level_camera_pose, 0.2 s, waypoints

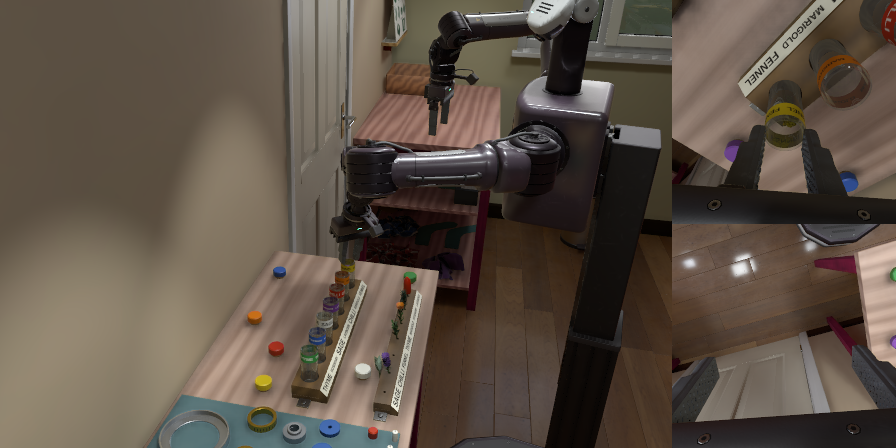R 299 547 1744, 0 100 0, -41 0 -91, 110. L 42 789 1405, -10 98 18, -89 -1 -45, 30. Base. Camera 912, 0 44 90, 100 -1 0
R575637686500600500459500409110 L510697601490598518411499455030 B500500500

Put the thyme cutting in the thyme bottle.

hold
